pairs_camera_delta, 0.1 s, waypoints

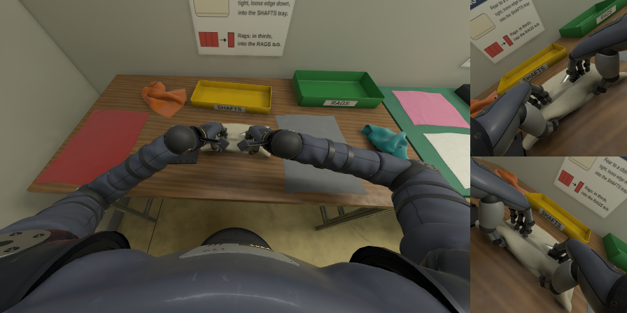R 55 -38 594, -20 43 88, -16 -90 41, 34, tips 15 25 124, 21 74 125, 4 74 125, -12 72 122, -28 72 110. L -52 -47 593, 21 44 87, -25 89 -38, 42, tips 16 -23 124, 22 -79 125, 4 -81 126, -13 -76 121, -27 -76 109. Base. Head 3 58. Camera 1351, 0 -53 -85

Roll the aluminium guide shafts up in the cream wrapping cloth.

R: position x=+0 y=-3 z=-2 rotation rx=-0.4 ry=+0.0 rz=+0.0 grip=+7 thumb thumb_x=+0 thumb_y=-5 thumb_z=+0 index index_x=+0 index_y=+2 index_z=+0 middle middle_x=+0 middle_y=+2 middle_z=+1 ring ring_x=+0 ring_y=+3 ring_z=+0 little little_x=+0 little_y=+4 little_z=+0 | L: position x=+0 y=+2 z=+3 rotation rx=-1.5 ry=-0.1 rz=+0.3 grip=-1 thumb thumb_x=-1 thumb_y=+4 thumb_z=+0 index index_x=-1 index_y=+1 index_z=+0 middle middle_x=+0 middle_y=+2 middle_z=-1 ring ring_x=+0 ring_y=-3 ring_z=+0 little little_x=+0 little_y=-4 little_z=+0 | base forward=+0 left=+0 turn_left=+0.0 | head pan=+0.3 tilt=-0.4
